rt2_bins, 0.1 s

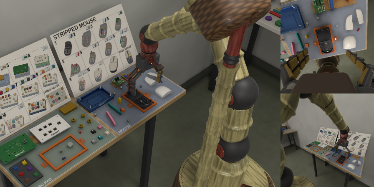R 547 -7 96, 0 0 -100, 0 -100 0, 132. Base. Camera -556 874 1327, 59 -46 -67, -57 -82 6

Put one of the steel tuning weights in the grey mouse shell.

0 128 128 123 128 128 128 0 128 128 128
